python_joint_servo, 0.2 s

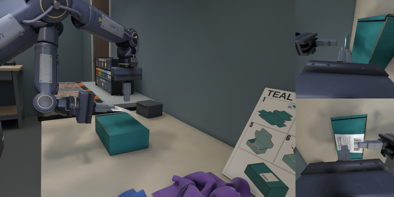R joints -19 57 9 55 -27 77 -57, 596 -18 181, 2 0 -100, -100 2 -2, 0. L joints -23 62 12 117 31 -87 60, 534 -14 145, 99 -2 -14, -14 0 -99, 0. Torso joints 509. Base. Camera 321 -686 350, 47 85 -23, 88 -47 4
right.servo_j([-0.328, 0.988, 0.157, 0.960, -0.471, 1.350, -0.998])
right.gripper.move(0.000)
left.servo_j([-0.404, 1.089, 0.210, 2.051, 0.549, -1.516, 1.053])
left.gripper.move(0.000)
torso.move(0.509)
base.move(0.000, 0.000, 0.000)

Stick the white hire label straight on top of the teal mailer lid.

right.servo_j([-0.323, 0.991, 0.153, 0.997, -0.474, 1.313, -0.985])
left.servo_j([-0.399, 1.154, 0.199, 2.027, 0.542, -1.537, 1.074])
